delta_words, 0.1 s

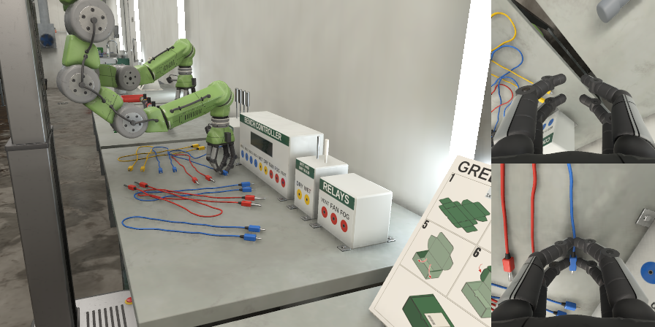R -84 437 1390, 0 100 0, 80 0 60, 0, tips 19 -5 148, 18 7 148, -18 11 146, -18 -12 146. L -259 308 1862, 0 100 0, 36 0 93, 22, tips 18 19 147, 18 -19 147, -18 -19 147, -18 19 147. Base. Camera 454, 0 29 96, 100 0 0

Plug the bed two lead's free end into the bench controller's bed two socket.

R right 3 up 22 away 4 ccw 1t500523486i500468480m500471483r500528484 L right 0 open 1t500500500i500500500m500500500r500500500 B500500500
